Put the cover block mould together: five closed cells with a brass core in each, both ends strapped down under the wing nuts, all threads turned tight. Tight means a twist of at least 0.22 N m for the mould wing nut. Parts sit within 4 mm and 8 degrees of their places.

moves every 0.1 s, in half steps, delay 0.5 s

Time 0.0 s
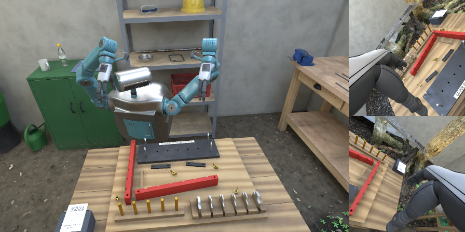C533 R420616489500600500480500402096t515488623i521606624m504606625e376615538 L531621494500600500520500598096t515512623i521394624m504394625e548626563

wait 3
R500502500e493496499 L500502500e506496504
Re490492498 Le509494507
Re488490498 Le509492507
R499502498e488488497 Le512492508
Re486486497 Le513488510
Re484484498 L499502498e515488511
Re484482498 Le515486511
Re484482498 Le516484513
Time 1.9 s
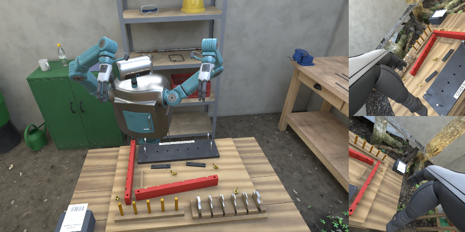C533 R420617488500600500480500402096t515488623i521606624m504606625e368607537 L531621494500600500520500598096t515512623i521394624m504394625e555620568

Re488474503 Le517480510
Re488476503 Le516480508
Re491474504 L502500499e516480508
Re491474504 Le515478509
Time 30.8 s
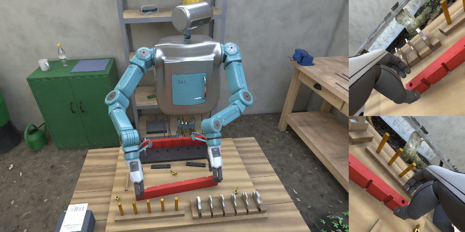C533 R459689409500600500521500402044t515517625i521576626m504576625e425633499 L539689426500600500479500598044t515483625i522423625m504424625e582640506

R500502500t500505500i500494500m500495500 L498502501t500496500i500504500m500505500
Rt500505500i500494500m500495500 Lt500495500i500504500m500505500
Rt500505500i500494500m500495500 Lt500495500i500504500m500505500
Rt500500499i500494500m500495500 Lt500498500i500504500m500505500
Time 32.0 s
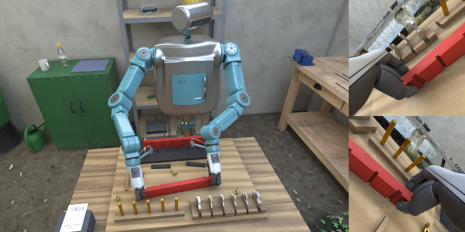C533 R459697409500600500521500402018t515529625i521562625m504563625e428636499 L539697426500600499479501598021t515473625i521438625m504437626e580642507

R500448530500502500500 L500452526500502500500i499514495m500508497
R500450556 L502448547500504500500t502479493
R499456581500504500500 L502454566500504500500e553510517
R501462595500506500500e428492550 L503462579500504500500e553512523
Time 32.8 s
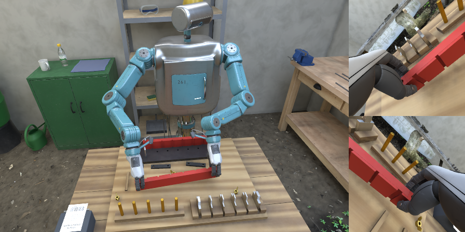C533 R459686419499600500519500402017t515531624i521562625m504563625e416634505 L539686434500600499481501598017t515470624i521439625m504438625e589643509

R501466600502506499500 L502466586500506500500e530508520
R500468598500506500500 L502468582502504499500e523506519
R500474587500504500500 L502476573502504499500e517506515
R500484572502504499500 L501484560502504499500e514506513
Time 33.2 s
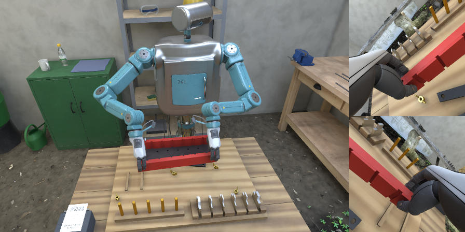C533 R460679440499600500515500401017t515531624i521562625m504563625e403632516 L540679452500600499485501599017t515470624i521439625m504438625e598646515

R502494551 L502492545e509506511
R501496532 L501496528502502499500e506504508
R501498517 L500498515e503504503
L500498504500500500500e500502500
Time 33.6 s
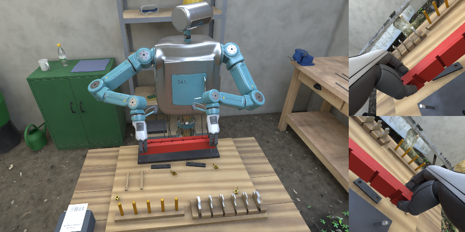C533 R460673460500600499511499401017t515531624i521562625m504563625e395627524 L541673469500600499489501599017t515470624i520439625m504438625e604648519

Le499500498
R500496500
R500498500
R498506501 L498504501
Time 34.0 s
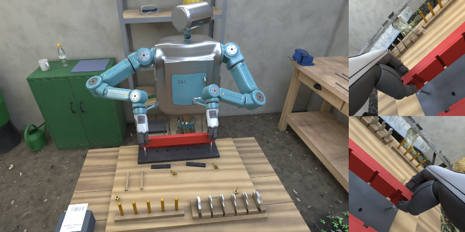C533 R460673468500600500510500400017t515531624i521562625m504563625e392626527 L541673476500600500491500600017t515470624i520439625m504438625e605649521

R499518503499500498500 L498512501499500498500
R499518503 L499514503
R501512502 L501510502
L500504500
R501500502
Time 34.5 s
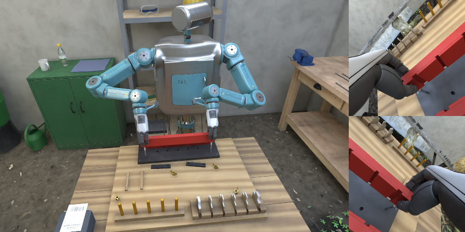C533 R460673468500600500510500400017t515531624i521562625m504563625e392626528 L541673476500600499491501600017t515470624i520439625m504438625e605649521

hold
hold
hold
hold
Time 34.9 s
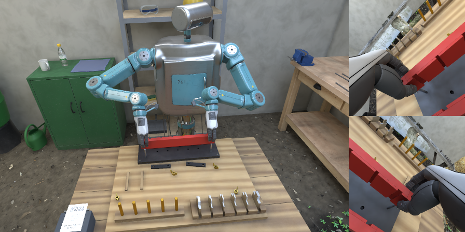C533 R460676469501600500509500400017t515531624i521562625m504563625e392627528 L541676476501600499491501600017t515470624i520439625m504438625e605650522

L501498502
R503496501
L501496502
Lt501479493i500514495m500508497
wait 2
R501512502 L499514503
R501530502 L499530503
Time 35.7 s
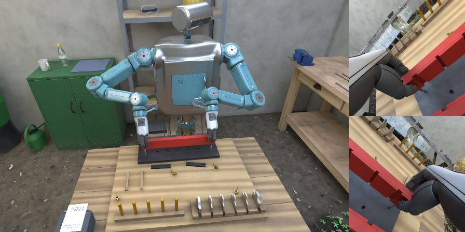C533 R460677469501600500509500400017t515531624i521562625m504563625e392627529 L541676476501600499491501600017t515470624i520439625m504438625e605650522

R501542502 L501542502
R500544500 L500544500
R500544500t502521493i499486495 L499546503
R499542503 L499544503e504508514
R499534503 L499534503e504504509
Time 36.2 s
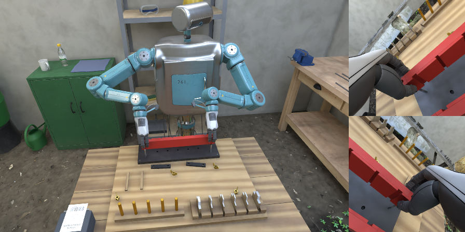C533 R460679469501600500510500400017t515531624i521562625m504563625e393628529 L541678476501600499491501600016t515470624i521439625m504438625e606651523

R500522500 L501524502e502504506
R500510500 L501512502e502502504
hold
hold
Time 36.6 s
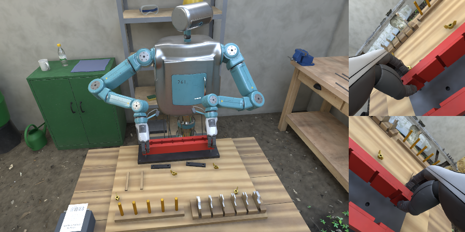C533 R460689469501600500510500400017t515531624i521562625m504563625e394632530 L541688476501600499491501600016t515470624i521439625m504438625e606654527

hold
R501504502t501511497i500493498m500497499 L500502500t501490498i500507498m500504499
R501502502t500499500i500499500m500499500 Lt500501500i500501500m500501500
Ri500501500m500501500 Li500499500m500499500
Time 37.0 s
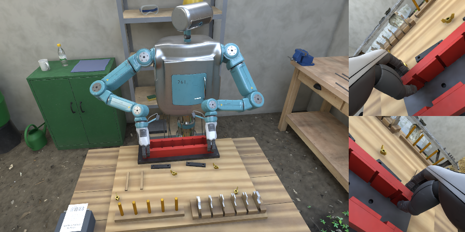C533 R460693469501600500510500400017t515531624i520562625m504563625e395634531 L541693476501600499491501600016t515470624i521439625m504438625e607654528

Rt500499500i500502500m500502500 Lt500501500i500498500m500498500
Rt500499500i500502500m500503500 Lt500501500i500498500m500497500
Rt500498500i500503500m500503500 Lt500502500i500497500m500497500
Rt500491500i500508500m500508500 Lt500508500i500491500m500492500
Ri500509500m500508500 L500498500t500508500i500490500m500491500
Rt501493500
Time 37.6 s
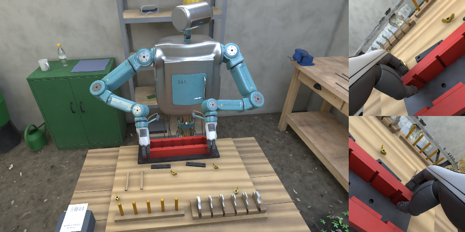C533 R460693469501600500510500400020t514529624i520563625m504564625e395634531 L541693476501600499491501600020t515472625i521437626m504437626e607654528

R500496500 L500496500
R500480500 L500480500
R499458498 L500460500
R499432498 L500434500
R500414500 L500416500
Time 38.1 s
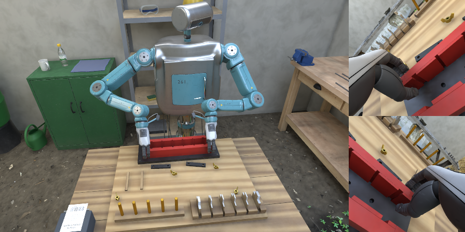C533 R460694469501600500510500400037t514521624i521573626m504573625e395634531 L541693476501600499491501600037t515479625i522427626m504428626e607654528

R500410500 L498412501e491472463
R500416500 L500418500
R500436500 L499436498
R500458500 L500458500
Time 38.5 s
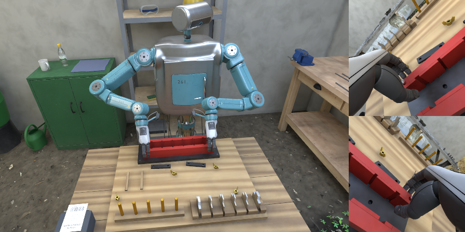C533 R460688469501600500509500400040t515519624i521574626m504574625e394631530 L541687476501600499491501600040t515481625i522426626m504426626e606652526

R500480500 L500480500
hold
hold
hold
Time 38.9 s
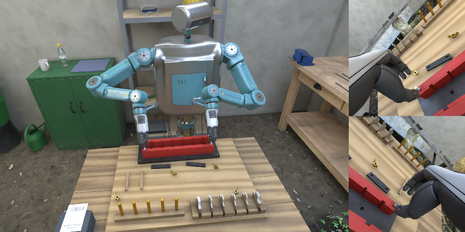C533 R460669469501600500510500400040t515519624i521574626m504574625e392625527 L541669476501600499491501600040t515481625i522426626m504426626e604647519

hold
hold
R500502500
hold
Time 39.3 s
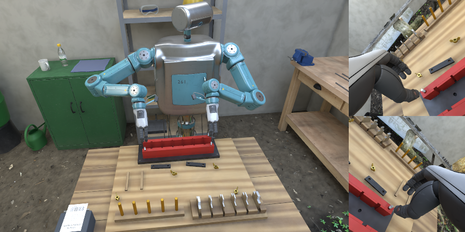C533 R460666469501600500510500400040t515519624i521574626m504574625e392624527 L541666476501600499491501600040t515481625i522426626m504426626e604647518

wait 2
B499501498
B497504492
B495509482
B493513472
R500498500 B490518463
B488522455
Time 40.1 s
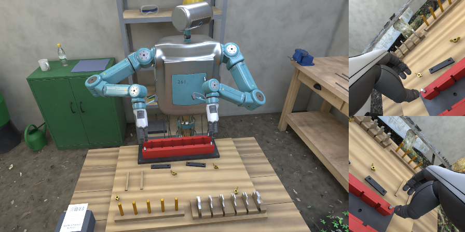C533 R460666469501600500510500400040t515519624i521574626m504574625e392624527 L541666476501600499491501600040t515481625i522426626m504426626e604647518

B486525448
B484528441
B483532434
B482535429
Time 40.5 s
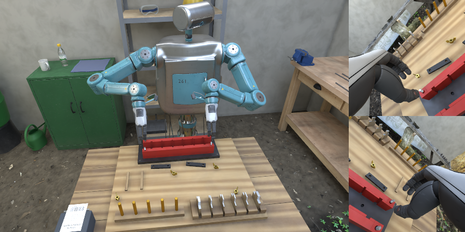C533 R458666474501600500505500400040t515519624i521574626m504574625e393624535 L539666477501600499496501600040t515481625i522426626m504426626e604647516

B482536426
B481537423
B480539420
B480539420
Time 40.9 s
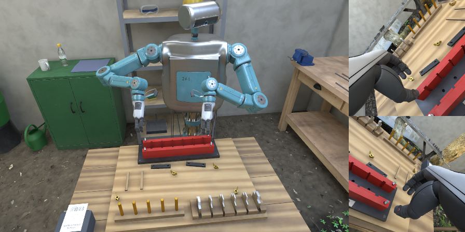C533 R453666493501600500486500401040t515519624i521574626m504574625e402624570 L533666482501600499514501599040t515481625i522426626m504426626e604647507

B481539421
B481538422
R499502498 B481536425
B482534429
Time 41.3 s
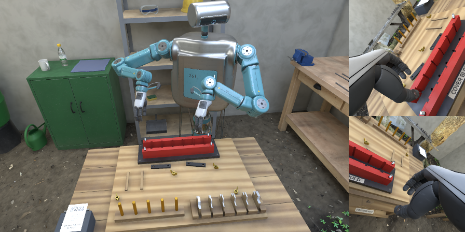C533 R451666515501600500467500406040t515519624i521574626m504574625e414624597 L528666488501600499534501594040t515481625i522426626m504426626e602647500

B483532434
B485529439
L499500498 B486526446
B488522454
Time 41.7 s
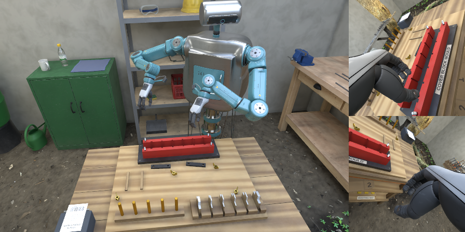C533 R456666542501600499445500417040t515519624i521574626m504574625e439624630 L523666497500600499555501583040t515481625i522426626m504426626e598647490

B490518463
B492514471
B495509480
B497504489
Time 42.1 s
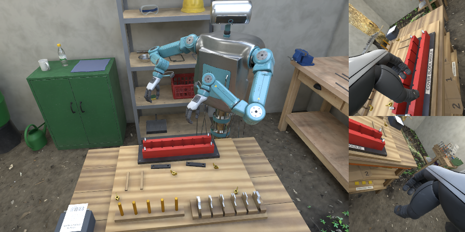C533 R465666565500600499427500431040t515519624i521574626m504574625e472624657 L521666506500600499573501569040t515481625i522426626m504426626e592647482

hold
hold
hold
hold
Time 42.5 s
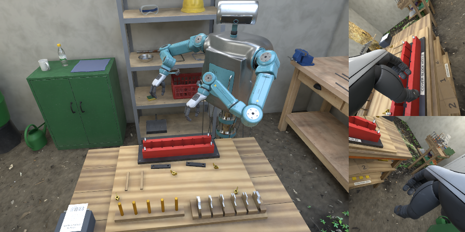C533 R471666574500600499421500439040t515519624i521574626m504574625e484624663 L521666510500600499579501561040t515481625i522426626m504426626e589647479

hold
hold
L511502480500502500500t501495500i500506500m500505500
L523504458500506500500t501493499i499504499m500502499
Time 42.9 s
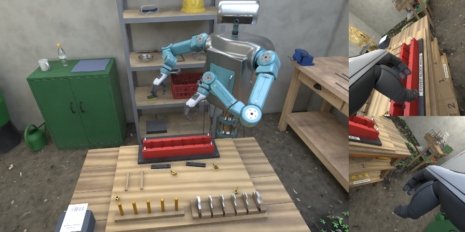C533 R472666577500600499420500440040t515519624i521574626m504574625e487624665 L520666511500600499580501559040t515481625i522426626m504426626e588647479

L539508432500510500500t500497500i500502500m500502500
L548510413500512500500t500496499i500503499m500502499
L553512404500514500500t501490498i500507499m501504499
L554512401500514500500t500499500i500501500m500501500
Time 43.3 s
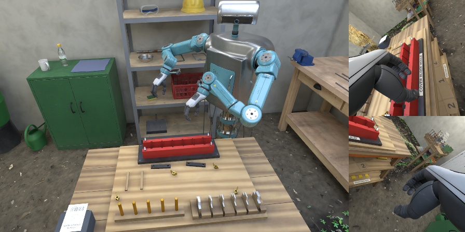C533 R472666577500600499420500440040t515519624i521574626m504574625e487624665 L521666510500600499581501559038t515480625i522427626m504427626e590646478

L554510401500514500500t500493499i500504500m500502500e619440463
L554510401502514499500t499505501i500497501m500500501
L554512401502514499500
L553512400500514500500
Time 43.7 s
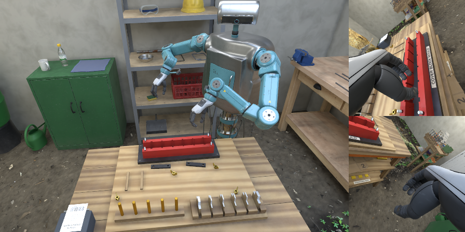C533 R472666576500600499420500440040t515519624i521574626m504574625e487624665 L529667495500600499585501553029t515475624i521431625m504430625e604644470

L556512401500514500500
L556512401500514500500
L554510401500514500500
L553510400501514502500
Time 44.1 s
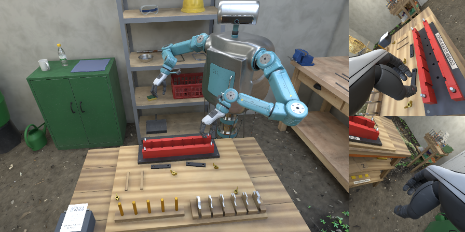C533 R472666576500600499420500440040t515519624i521574626m504574625e487624665 L541670471500600499590500543026t515473624i521432625m504431625e634629462

L553510400501512502500
L554512401500512500500
L554512401499514498500
L554512401500516500500
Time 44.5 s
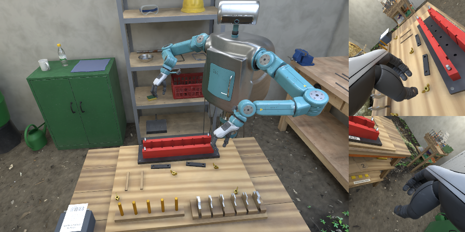C533 R472666576500600499420500440040t515519624i521574626m504574625e487624665 L553673450500600499594500533028t515475624i521431625m504431625e648615462

L554512401500516500500
L554512401497514499500
L551514405497514499500
L547516415499512498500
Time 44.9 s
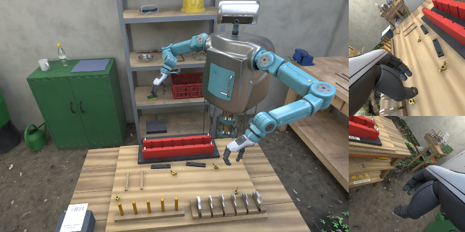C533 R472666576500600499420500440040t515519624i521574626m504574625e487624665 L563675431500600500597500525028t515475624i521431625m504431625e651611463

L533520440500508500500
L518522466499506498500
L509514485
hold
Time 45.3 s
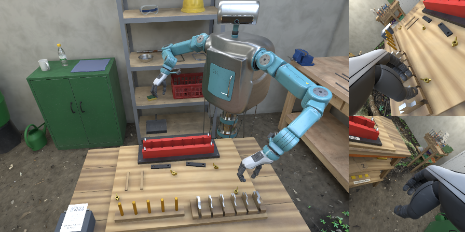C533 R472666576500600499420500440040t515519624i521574626m504574625e487624665 L574677410500600500599500515028t515475624i521431625m504431625e648615462

hold
hold
L500514500t500495500i500505500m500505500
L499528498
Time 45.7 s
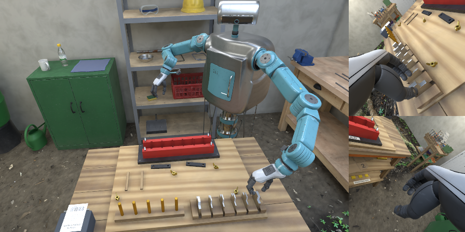C533 R472666576500600499420500440040t515519624i521574626m504574625e487624665 L580681399500600500600500509028t515475624i521431625m504431625e636622460

L499534498500498500500i500506500m500505500
L500530500t500496500i500506500m500506500
L500518500t500497500i500506500m500505500
L498506501498500501500t500497500i500506500m500506500
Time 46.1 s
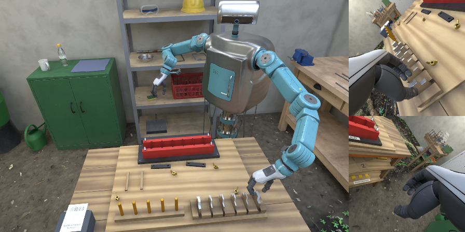C533 R472666576500600499420500440040t515519624i521574626m504574625e487624665 L580682399500600500600500509027t515474624i521432626m504432626e636622460

Lt500496501i500506500m500506500
Lt500496500i500506499m500506499
Lt500495500i500507500m500506500
Lt501494498i500504499m500502499
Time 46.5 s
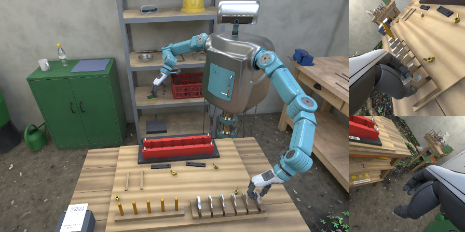C533 R472666576500600499420500440040t515519624i521574626m504574625e487624665 L580688399500600500600500510015t515469624i521439626m504439626e634624460

L502502499t501489496i499507497m500503498
L502502499t502484494i499509495m500504497
L500496500
L500488500
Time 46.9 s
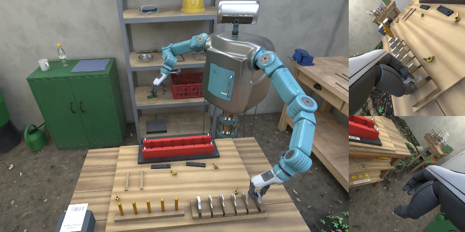C533 R472666576500600499420500440040t515519624i521574626m504574625e487624665 L580688399500600499600500510007t515467625i521445626m504445626e634625460

L500470500
L498454505t501486496e522472495
L487444525
L472446551
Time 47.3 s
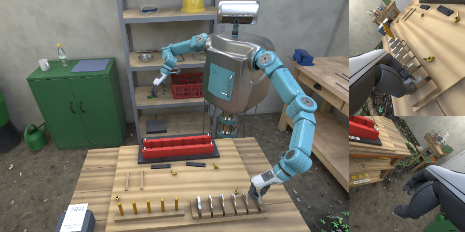C533 R472666576500600499420500440040t515519624i521574626m504574625e487624665 L580688399500600499600500510005t515466624i521446626m504445625e634625460

L460460575
L453474589
L451480594
L448480593
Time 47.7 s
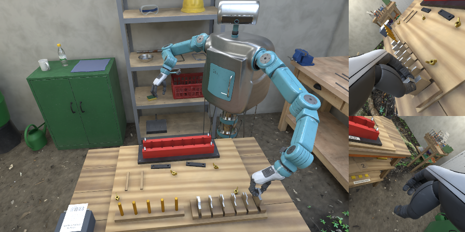C533 R472666576500600499420500440040t515519624i521574626m504574625e487624665 L579682400500600499600500510005t515465624i522445626m504444626e637622460

L448480593
L448482593
L450482593
L450480593
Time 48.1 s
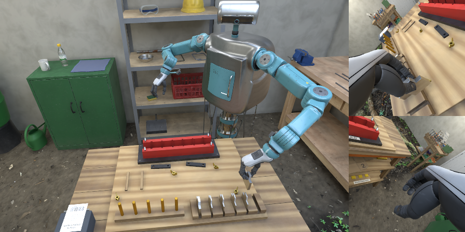C533 R472666576500600499420500440040t515519624i521574626m504574625e487624665 L571674416500600499600500510005t515465624i522445626m504444626e647614461

L450480593
L450482593
L450482593503500501500
L450482593e458534492
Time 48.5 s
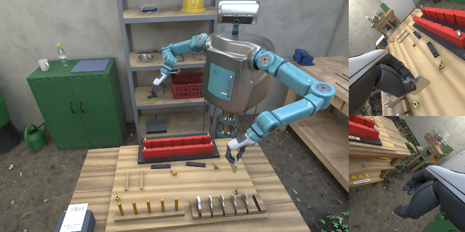C533 R472666576500600499420500440040t515519624i521574626m504574625e487624665 L559670438500600499600500510005t515465624i522445626m504444626e650611462

L450488593e447538492
L449496591
L455512584
L461524573
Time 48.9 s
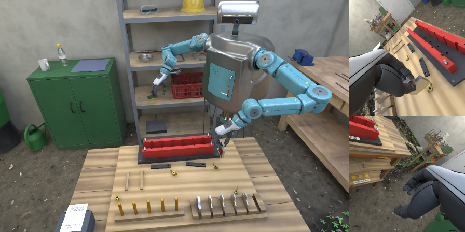C533 R472666576500600499420500440040t515519624i521574626m504574625e487624665 L550667455500600499600500510005t515465624i522445626m504444626e647614461

L472526553
L482520534
L492508516
L498502505
